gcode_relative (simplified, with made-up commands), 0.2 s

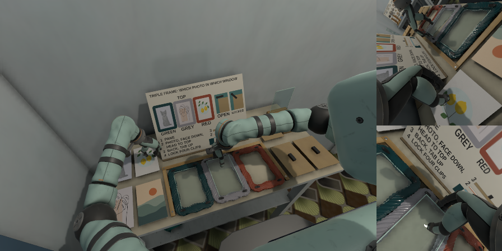R 442 8 36, -38 1 -93, 93 -1 -38, 35, tips 12 15 104, 18 63 105, 4 63 105. L 552 275 57, 10 24 -97, -3 97 24, 21, tips 12 -22 104, 18 -56 106, 4 -57 105. Base. Camera 82 198 659, 69 -14 -71, -27 -96 -7

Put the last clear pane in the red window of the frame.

T1 G91 G1 X5.2 Y0.2 Z0.5 A0.0 B0.0 C0.0 S35.2
T2 G91 G1 X0.0 Y0.0 Z0.0 A0.0 B0.0 C0.0 S21.6
